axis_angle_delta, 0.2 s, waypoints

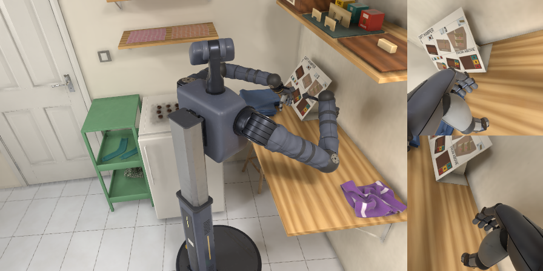R 605 -186 202, 0 0 -100, 97 25 0, 60, tips 15 9 124, 21 84 125, 4 84 125, -12 85 122, -27 87 109. L 586 48 202, 0 0 -100, -100 -8 0, 60, tips 15 -9 124, 21 -84 126, 4 -84 125, -12 -84 122, -28 -87 109. Base. Camera -639 -838 1103, 47 65 -59, 77 -63 -7

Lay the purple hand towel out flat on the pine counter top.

right position: -0.1 -0.1 0.0; gripper: 6.0; thumb: 0.0 0.0 0.0; ring: -0.1 0.0 0.0; little: 0.0 0.0 0.0
left position: 0.0 0.0 0.0; rotation: -0.23 -0.97 -0.11 0.1; gripper: 6.1; thumb: 0.0 0.0 0.0; middle: 0.0 0.0 0.0; ring: 0.0 0.0 0.0
base: -0.3 0.0 -7.3
